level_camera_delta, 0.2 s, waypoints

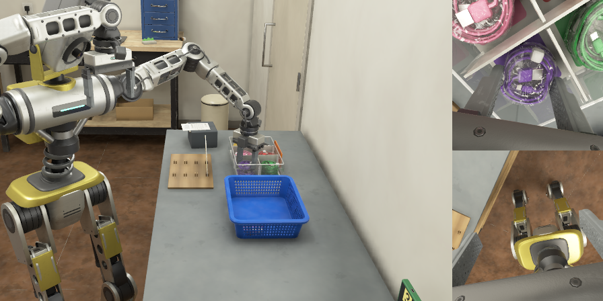R -283 385 1168, 0 100 0, -69 0 -72, 110. L 104 758 1578, -1 100 0, 77 1 -64, 52. Base. Camera 805, 1 41 91, 100 -4 0

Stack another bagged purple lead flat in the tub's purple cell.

R500500499 L500512500499499499513 B500500500
